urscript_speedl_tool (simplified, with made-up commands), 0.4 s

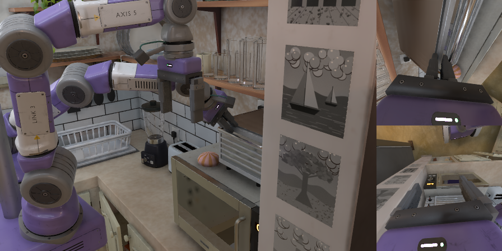R -24 234 746, 0 100 0, -67 0 74, 94. L 118 365 1002, 56 74 38, -61 67 -42, 13. Camera 544, -1 34 94, 100 3 0

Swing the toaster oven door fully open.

right: speedl(in_tool([0.000, 0.000, 0.000, 0.00, 0.00, 0.00]), a=5)
right: rq_move(0)
left: speedl(in_tool([0.001, 0.036, 0.002, -0.23, 0.00, 0.00]), a=5)
left: rq_move(187)
